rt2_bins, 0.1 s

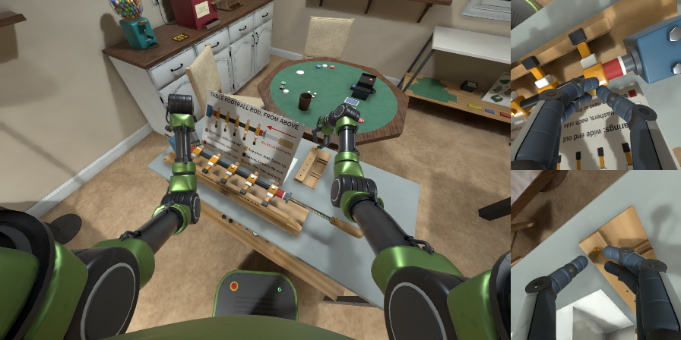R 779 -277 848, 0 0 -100, -84 -54 0, 21, tips 0 -19 145, 12 18 146, -12 18 146. L 670 320 928, -7 -4 -100, 84 54 -8, 0, tips 0 9 145, 12 -5 145, -12 -12 147. Base. Camera 108 4 1543, 57 4 -82, 6 -100 0

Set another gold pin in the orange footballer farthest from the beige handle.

0 128 128 128 128 128 128 213 128 128 128 128 128 128 128 128 128 128 128 128 128 128 128 255 128 128 128 128 128 128 128 128 128 128 128 128
